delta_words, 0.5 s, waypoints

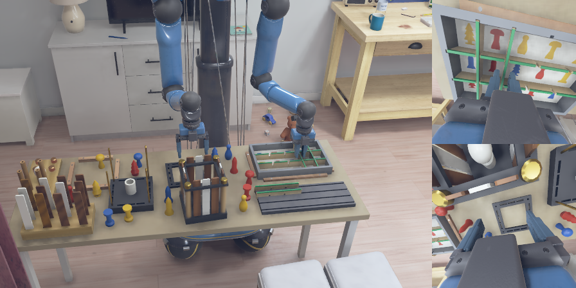R -75 1065 1389, 3 99 -10, -99 2 -14, 94. L 384 1181 1544, 0 100 0, -99 0 -13, 21. Base. Camera 1226, 1 59 81, 100 -1 0

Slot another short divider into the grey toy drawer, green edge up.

R right 0 L left 21 up 47 near 40 cw 15 B500500500
